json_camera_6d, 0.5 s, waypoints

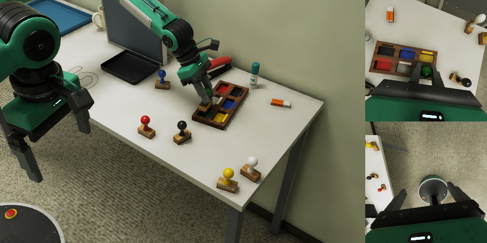R -200 45 609, 1 75 67, -45 60 -66, 110. L 78 -77 1126, 45 81 38, -48 58 -66, 26. Camera 774, -1 -75 -67
{"right": {"position": [-0.200, 0.045, 0.609], "rotation": [0.892, 0.294, -0.344, -0.453, 0.597, -0.662], "gripper": 0.110}, "left": {"position": [0.078, -0.077, 1.126], "rotation": [0.756, -0.114, -0.645, -0.477, 0.578, -0.662], "gripper": 0.026}}

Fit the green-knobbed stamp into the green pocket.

{"right": {"position": [-0.200, 0.046, 0.609], "rotation": [0.892, 0.294, -0.345, -0.453, 0.598, -0.661], "gripper": 0.110}, "left": {"position": [0.078, -0.074, 1.131], "rotation": [0.753, -0.109, -0.648, -0.478, 0.587, -0.654], "gripper": 0.000}}
